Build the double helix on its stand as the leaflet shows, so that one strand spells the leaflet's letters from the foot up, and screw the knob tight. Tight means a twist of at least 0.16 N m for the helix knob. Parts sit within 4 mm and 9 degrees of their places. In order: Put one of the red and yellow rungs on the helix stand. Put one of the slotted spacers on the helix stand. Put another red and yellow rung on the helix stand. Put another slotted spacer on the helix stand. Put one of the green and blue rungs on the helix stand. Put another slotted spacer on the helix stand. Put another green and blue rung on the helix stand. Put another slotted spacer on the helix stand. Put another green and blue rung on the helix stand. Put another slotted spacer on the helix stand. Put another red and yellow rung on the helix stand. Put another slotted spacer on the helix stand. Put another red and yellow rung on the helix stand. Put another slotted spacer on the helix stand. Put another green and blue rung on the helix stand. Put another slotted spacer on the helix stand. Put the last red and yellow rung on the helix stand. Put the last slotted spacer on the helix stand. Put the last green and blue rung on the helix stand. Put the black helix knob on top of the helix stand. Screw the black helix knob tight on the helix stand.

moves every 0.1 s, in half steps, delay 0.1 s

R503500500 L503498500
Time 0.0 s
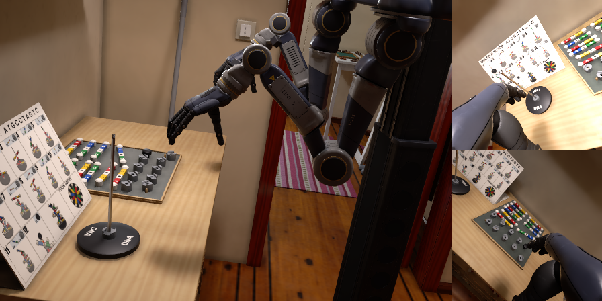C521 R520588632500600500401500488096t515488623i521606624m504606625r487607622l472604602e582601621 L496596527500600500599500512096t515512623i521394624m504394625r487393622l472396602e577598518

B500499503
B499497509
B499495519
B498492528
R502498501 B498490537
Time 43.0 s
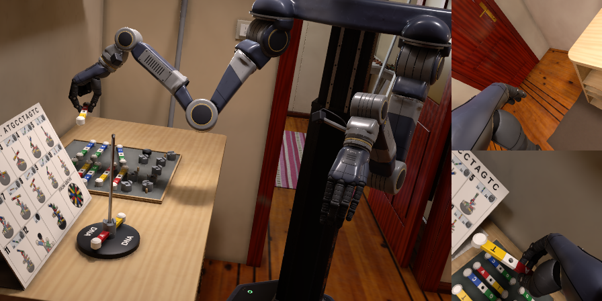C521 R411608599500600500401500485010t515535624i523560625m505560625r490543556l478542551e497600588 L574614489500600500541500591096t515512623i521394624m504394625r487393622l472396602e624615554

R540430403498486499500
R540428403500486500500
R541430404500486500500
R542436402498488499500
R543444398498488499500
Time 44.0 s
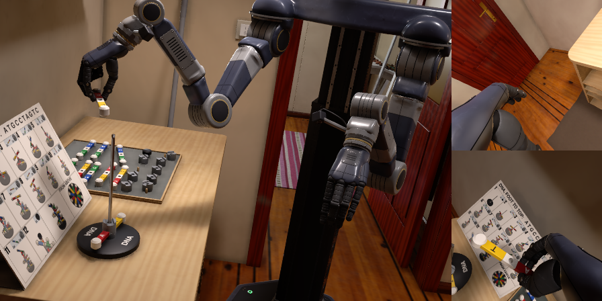C521 R435581538500600501408500461010t515535624i523560625m505560625r490543556l478542550e502589566 L574614489500600500541500591096t515512623i521394624m504394625r487393622l472396602e624615554

R541528407
R532526430
R521516453
R511508478
hold
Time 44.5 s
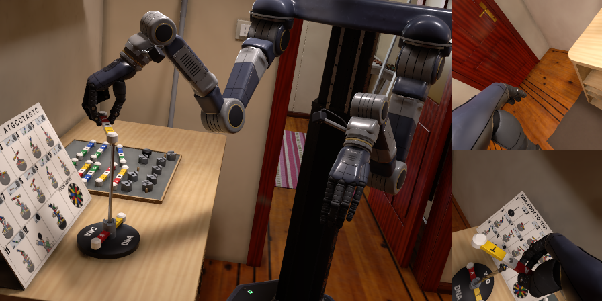C521 R443588517500600501408500461010t515535624i523560625m505560625r490543556l478542550e511590561 L574614489500600500541500591096t515512623i521394624m504394625r487393622l472396602e624615554

hold
hold
hold
R512500507493500502500
R521504512489500504500
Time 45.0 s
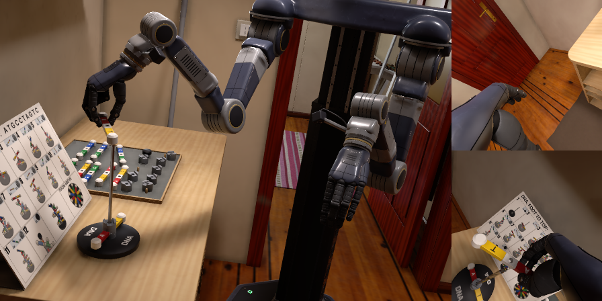C521 R443588517500600500408500461010t515535624i523560625m505560625r490543556l478542550e512590561 L574614489500600500541500591096t515512623i521394624m504394625r487393622l472396602e624615554

R519508511492500504500
R513510506
R507510504i498487495
R502508501
R500510500
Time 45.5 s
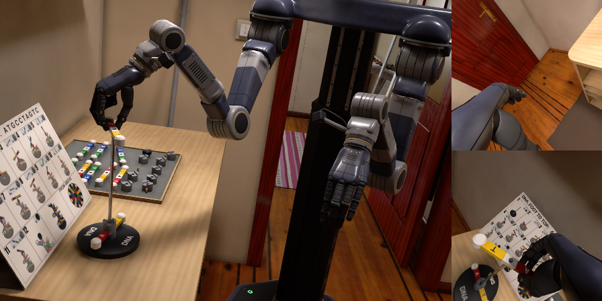C521 R447590519498600495408496461010t515535624i523560625m505560625r490543556l478542550e515595565 L574614489500600500541500591096t515512623i521394624m504394625r487393622l472396602e624615554

R502512501
R505508504
R505504504
R502502501
R499500502
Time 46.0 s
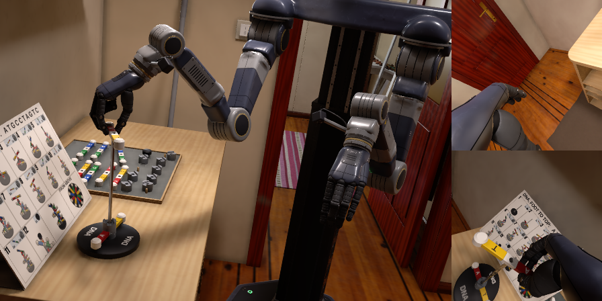C521 R447593519498600495408496461010t515535624i523560625m505560625r490543556l478542550e516597566 L574614489500600500541500591096t515512623i521394624m504394625r487393622l472396602e624615554

R500500503
R505500504
hold
R502500501
hold
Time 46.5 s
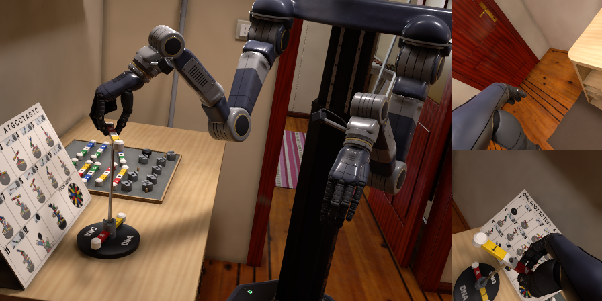C521 R447594519498600495408496461010t515535624i523560625m505560625r490543556l478542550e516597566 L574614489500600500541500591096t515512623i521394624m504394625r487393622l472396602e624615554

R502498501
hold
hold
R502520501
R502542501499498502500
R502562501
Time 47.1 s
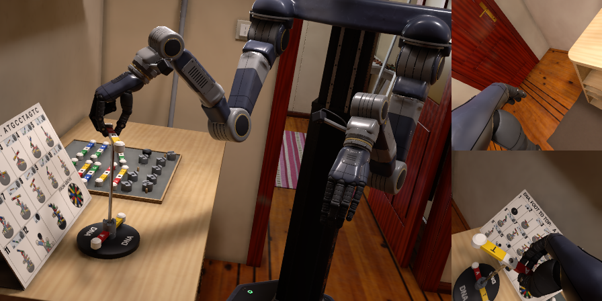C521 R447596519498600495408496461010t514534624i523560625m505560625r490543556l478542550e517598567 L574614489500600500541500591096t515512623i521394624m504394625r487393622l472396602e624615554

R503576503
R503582503
R502582501498498499500
R502582501
R502582501
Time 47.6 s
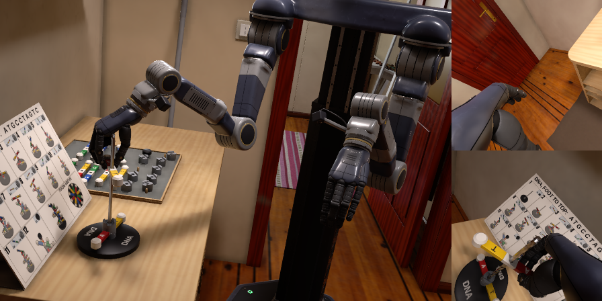C521 R447617519498600494409496459010t515535624i523560625m505560625r490543556l478542550e523606577 L574614489500600500541500591096t515512623i521394624m504394625r487393622l472396602e624615554

R502580501
R502576504500498500500
R503566503
R502552501
R502540501
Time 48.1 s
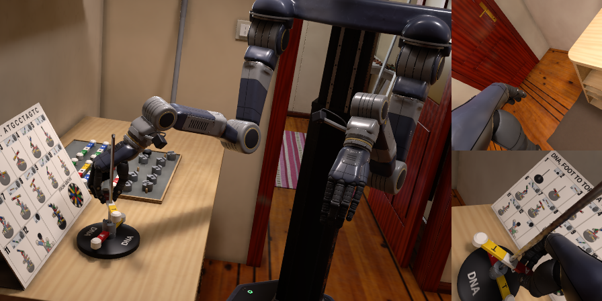C521 R447638519498600494409496458010t515535624i523560625m505560625r490543556l478542550e526611584 L574614489500600500541500591096t515512623i521394624m504394625r487393622l472396602e624615554

R502530501
R502522501
R502516501
hold
R502500501t501517494i499490496m500491496
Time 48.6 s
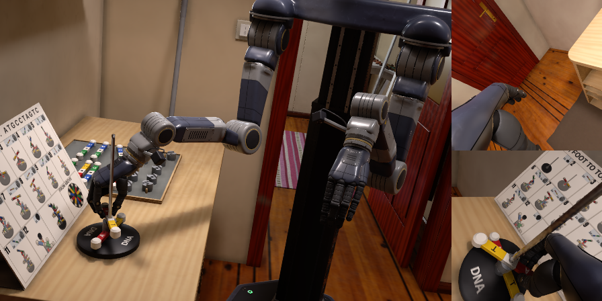C521 R447647519498600494409496458010t515535624i523560625m505560625r490543556l478542550e527612586 L574614489500600500541500591096t515512623i521394624m504394625r487393622l472396602e624615554

Rt500506499i500497499m500497499
Rt500499500i500501500m500501500
Rt500498500i500502500m500502500
Rt500497500i500503500m500503500
Rt500496500i500504500m500504500
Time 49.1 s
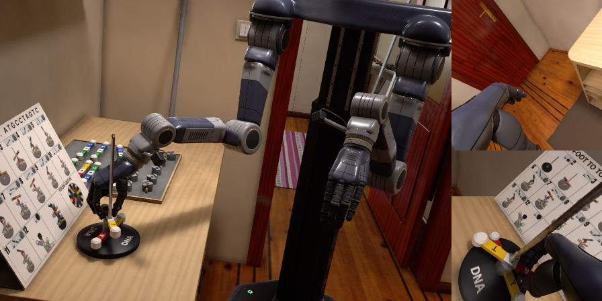C521 R447647519498600494409496459014t515532624i523562625m506561626r490543556l478542550e527612586 L574614489500600500541500591096t515512623i521394624m504394625r487393622l472396602e624615554

Rt500493500i500507500m500507500r500498504l501498504
Rt500495500i500505500m500505500l500499503
Rr500498507l501498506
Rm501501500r500499504l500499503
Rl501498503
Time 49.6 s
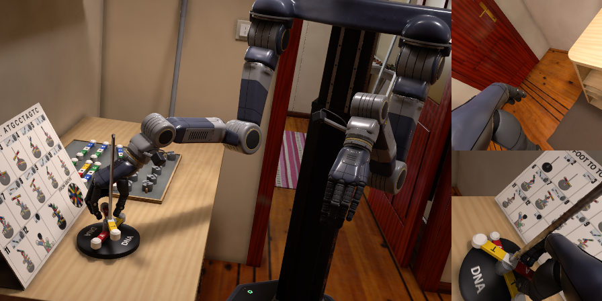C521 R447647519498600494409496458027t514526624i523568625m506568626r490541560l478540554e527612586 L574614489500600500541500591096t515512623i521394624m504394625r487393622l472396602e624615554

Rr500500502l501499503
Rr500500502l501500502
Rt501500500r500500502
Rr500500502l500500501
R502496504l500500501
R498482509r500499501
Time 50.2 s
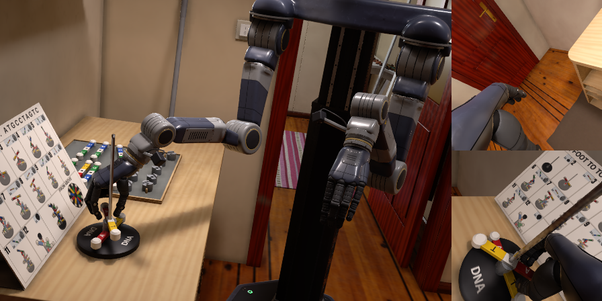C521 R447647519498600494409496458028t515525624i523568625m507568626r490541565l479539559e527612586 L574614489500600500541500591096t515512623i521394624m504394625r487393622l472396602e624615554

R496466517
R497458541
R498460571
R502476598497500497500
R503492615493498496500
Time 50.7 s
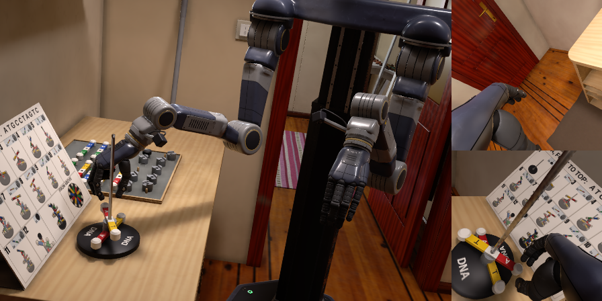C521 R446639528498600494409496459028t515525624i523568625m507568626r490540566l479539559e528613590 L574614489500600500541500591096t515512623i521394624m504394625r487393622l472396602e624615554

R501498623491498495500
R503498625491500492500t500499500i500501500m500501500
R504498623489500491500
R504498620491498492500t500498500i500502500m500502500
R502496622490498494500t500498500
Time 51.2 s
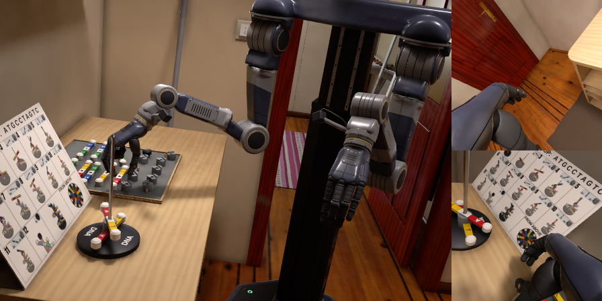C521 R447638561503599485409497458029t515525624i523569625m507569626r490540566l479539559e536617605 L574614489500600500541500591096t515512623i521394624m504394625r487393622l472396602e624615554

R504496623490500494500t500497500i500502500m500502500
R504498623491500492500t500498500
R502498622489498491500t500498500i500502500m500502500
R502498622489498491500
R502498622491500492500t500498500i500502500m500502500
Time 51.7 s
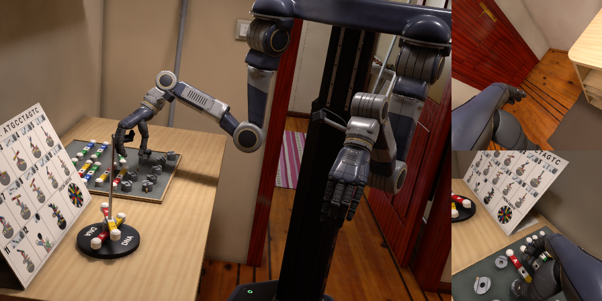C521 R448637598511596474410499457035t515522624i523572625m507572626r490540566l479539559e535617606 L574614489500600500541500591096t515512623i521394624m504394625r487393622l472396602e624615554

R504498620491500492500t500498500
R504500620492498494500t500498500i500502500m500502500
R504506613494498495500
R505514600497500497500
R502520575
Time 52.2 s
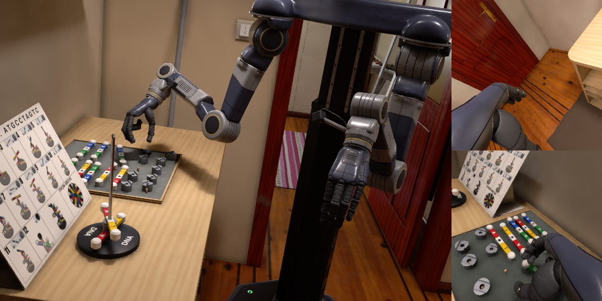C521 R449638630516593466410500457040t515520624i523574625m507574626r490540566l479539559e512613606 L574614489500600500541500591096t515512623i521394624m504394625r487393622l472396602e624615554

R504520548
R502512523
hold
R503498500
R503498500500500500500
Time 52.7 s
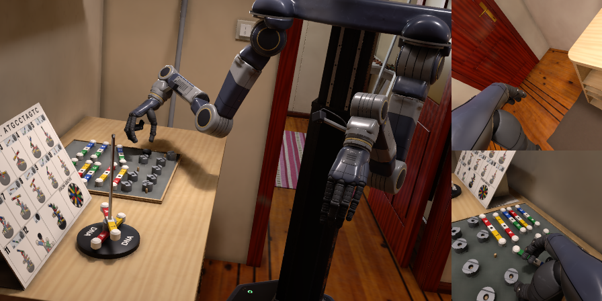C521 R449642639516593466410500457040t515519624i523575625m507575626r490540566l479539559e506611612 L574614489500600500541500591096t515512623i521394624m504394625r487393622l472396602e624615554

R503502500
R506514492
R508526484
R510538482
R511544483
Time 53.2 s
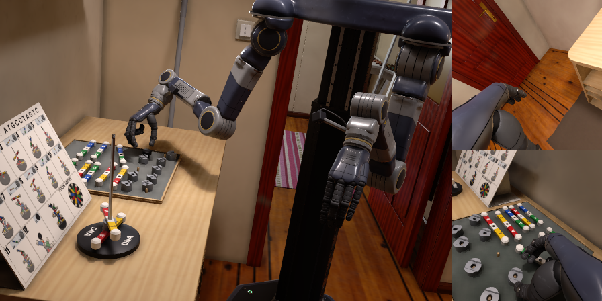C521 R450646637516593466410500457040t515519624i523575625m507575626r490540566l479539559e509612610 L574614489500600500541500591096t515512623i521394624m504394625r487393622l472396602e624615554

R509538489
R504532495
R501526498
R503518500
R504510501
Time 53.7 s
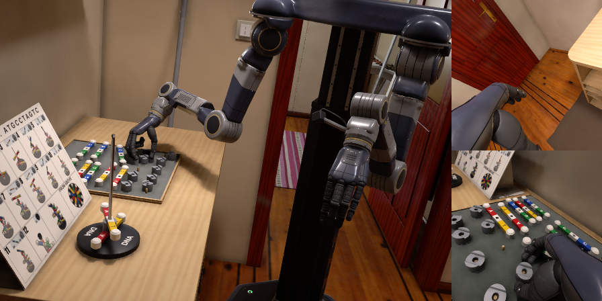C521 R451656635516593466410500457040t515519624i523575625m507575626r490540566l479539559e514614609 L574614489500600500541500591096t515512623i521394624m504394625r487393622l472396602e624615554

hold
hold
Rt500505500i500496500m500495500
Rm500494500
Rt500505500i500496500m500494500
Rt500504500i500496500m500494499
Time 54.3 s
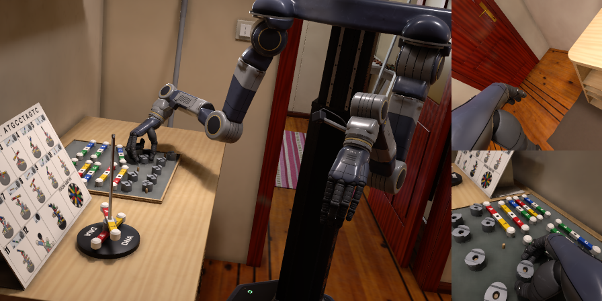C521 R451657635516593466410500457036t515521624i523573625m507572626r490540566l479539559e514614609 L574614489500600500541500591096t515512623i521394624m504394625r487393622l472396602e624615554

Rt500504500i500496500m500494499
Rt500499500i500496500m500499500
R502498501i500496500
Ri500496500
Ri500495500
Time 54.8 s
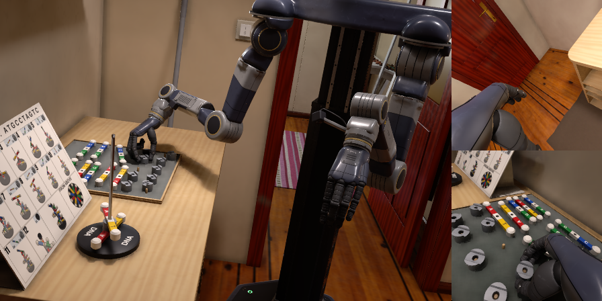C521 R451657635516593466410500457029t515524625i524566625m507568626r490540566l479539559e514614609 L574614489500600500541500591096t515512623i521394624m504394625r487393622l472396602e624615554

Rt500505499i500499500m500497499
Rt501510498i499497499m499494498r500501498l500501499
R502494501t501515497i499495498m499492497r500500497l501500497
R503476500t501513497m499494498
R501452496t501509498m500495498r500500497l501500497e491496492
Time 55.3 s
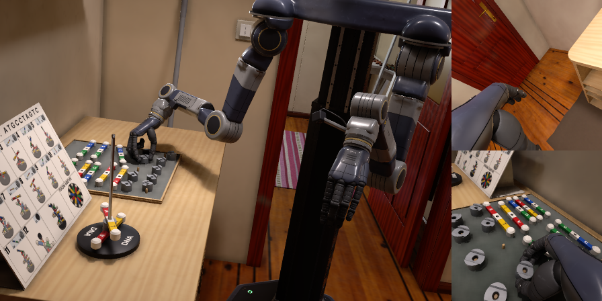C521 R451657635516593466410500457025t515525624i523565625m506567625r490540564l479539558e514614609 L574614489500600500541500591096t515512623i521394624m504394625r487393622l472396602e624615554

R501428474500498500500r500500497
R500414450500496500500t501510498l500500498
R500420425500492500500r500500497l500500498 L503500500
R499430405498490499500t501512497m500495498l500500498
R495432397498486499500t501513497i499494498m500494498r500501497l500501498
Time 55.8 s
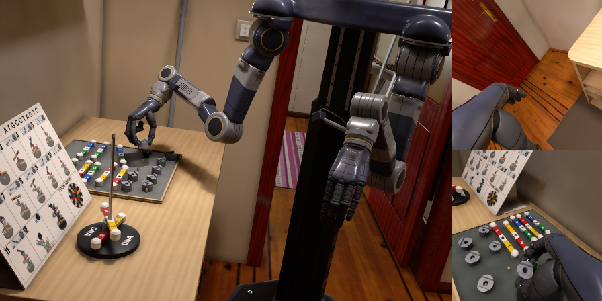C521 R451638624517593468411500454025t515525624i524565625m506566625r490540560l479539554e515614605 L574614489500600500541500591096t515512623i521394624m504394625r487393622l472396602e624615554

R493432396498484499500t501514497l500501498
R496434395498484499500
R496434395499486502500r499501499l500501499
R496434395499486502500l500501499
R496434395498484499500
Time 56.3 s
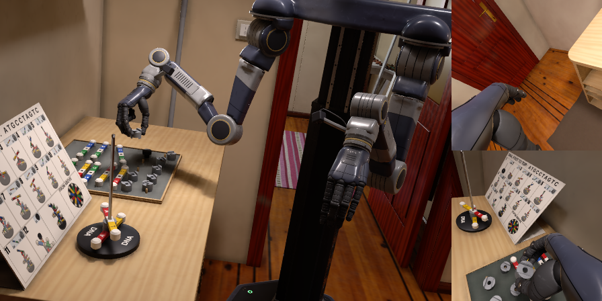C521 R449619595521593470418500442025t515526624i524565625m506566625r490541557l479540552e515612599 L574614489500600500541500591096t515512623i521394624m504394625r487393622l472396602e624615554

R496434395498484499500t500511497r500501499l500501499
R495434397499486502500t500509498i499495499m500496499e466470451
R497432398499484502500r500501499
R498432397498484499500r500501499
R496434395498486499500m500495498
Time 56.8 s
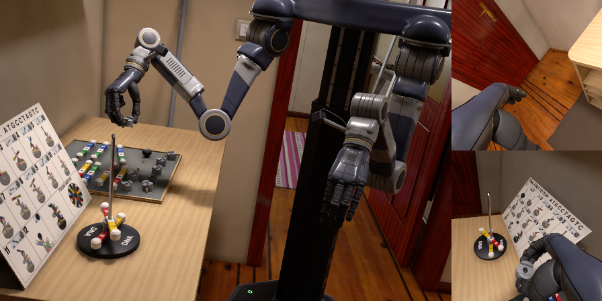C521 R447601565526593473428500430025t514526624i523565625m506567625r490542556l478542551e506605586 L574614489500600500541500591096t515512623i521394624m504394625r487393622l472396602e624616554

R496436395499486502500
R497444391499486502500
R497456388499488502500t500511497
R497474391499492502500t500512497i500494498m500494498
R498490397t501514497m500493498
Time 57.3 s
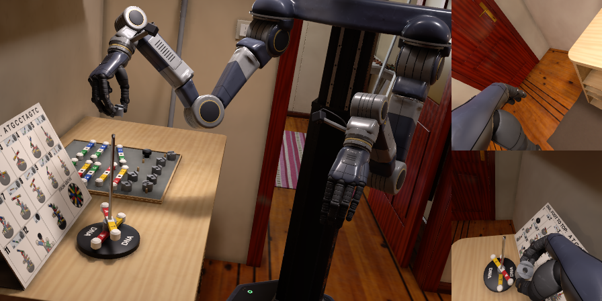C521 R446587537530593477438501422025t514526624i523565625m506566625r490543556l478542551e498592573 L574614489500600500541500591096t515512623i521394624m504394625r487393622l472396602e624616554

R499502421
R500506448
R501506474
Rt501511497m500494498
Rt501509498i499496499m500495498
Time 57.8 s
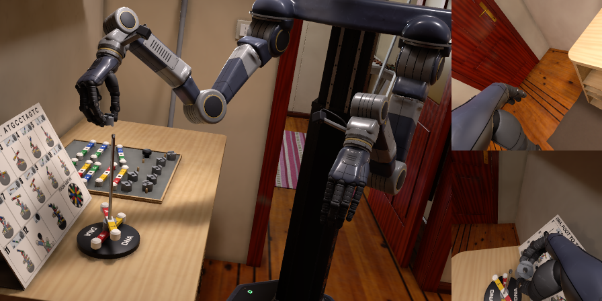C521 R445585515530593478440500420025t514526624i524565625m506567625r490543556l478542551e499588567 L574614489500600500541500591096t515512623i521394624m504394625r487393622l472396602e624616554

hold
R504498501
R514498493502500504500
R522500487503500505500
R524500486503500505500
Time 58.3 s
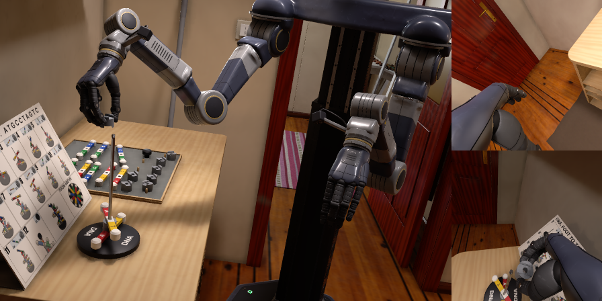C521 R445586514529593478439500420025t514526624i524565625m507567625r490543556l478542551e500588567 L574614489500600500541500591096t515512623i521394624m504394625r487393622l472396602e624616554

R523502488505500504500
R515506492
R508510496
R506514499
R503514500
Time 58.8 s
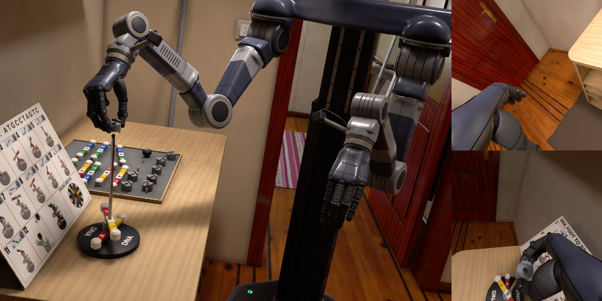C521 R450588511526594480439500421025t514526624i524565625m507567625r490543556l478542551e503590567 L574614489500600500541500591096t515512623i521394624m504394625r487393622l472396602e624616554

R502514501
R503516503
R503528503
R502542501
R502560501t502509498i499496499
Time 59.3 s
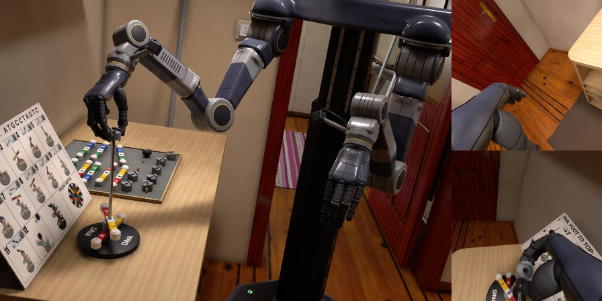C521 R450593511526594480439500420025t514526624i524565625m507567625r490543556l478542551e505593568 L574614489500600500541500591096t515512623i521394624m504394625r487393622l472396602e624616554

R502574501
R502580501499500502500
R503580503
R503580503
R502580501
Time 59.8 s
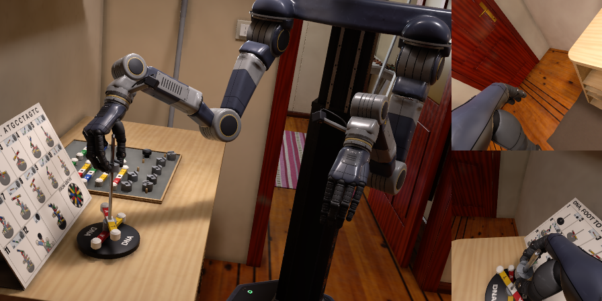C521 R450614511526594480440500420025t515526624i524565625m507566625r490543556l478542551e511601575 L574614489500600500541500591096t515512623i521394624m504394625r487393622l472396602e624616554

R502578501e520516514
R502574501t501511498i499495499
R503562503t501513497i499494499m500494498
R503550503t501511498i499495499m500495499
R502538501t501509498
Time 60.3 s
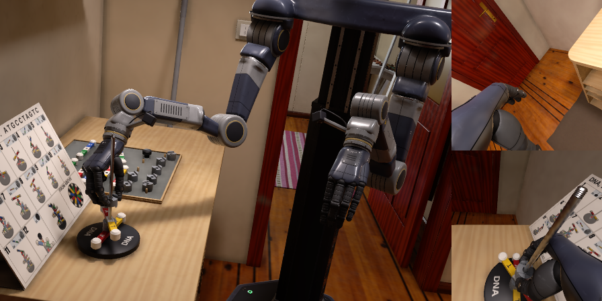C521 R450634511526594480440500420025t515526624i524565625m507566625r490543556l478542551e516606580 L574614489500600500541500591096t515512623i521394624m504394625r487393622l472396602e624615554

R502528501
R502520501
R502516501
R502508501
Rt500507499i499496499m500497499
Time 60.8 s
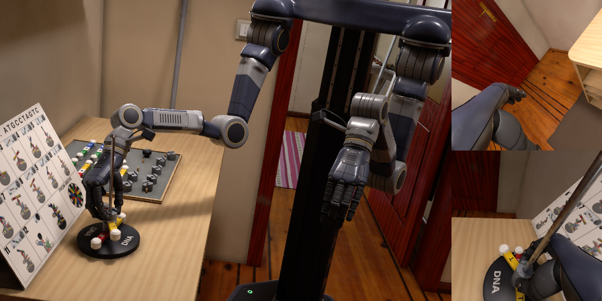C521 R450643511526594480439500420025t515526624i524565625m507566626r490543556l478542551e517607581 L574614489500600500541500591096t515512623i521394624m504394625r487393622l472396602e624615554

Rt500502500i500499500m500499500
Rt500499500i500501500m500501500
Rt500498500i500502500m500502500
Rt500497500i500504500m500504500
Rt500496500i500505500m500505500
